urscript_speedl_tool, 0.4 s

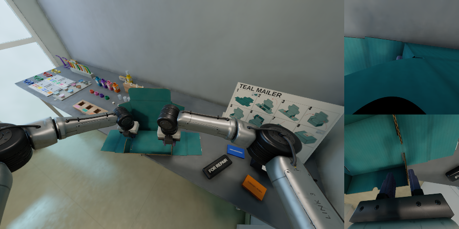R -11 490 282, 0 100 0, 100 0 -8, 32. L -224 567 373, 1 99 10, 100 0 -9, 3. Head 0 47. Camera 1351, 0 73 68, 100 0 0

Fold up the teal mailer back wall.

speedl(in_tool([0.004, 0.006, 0.125, 0.00, 0.00, 0.01]), a=5) # right
rq_move(195) # right
speedl(in_tool([0.000, 0.000, 0.000, 0.00, 0.00, 0.00]), a=5) # left
rq_move(240) # left
set_head([0.00, 0.00])
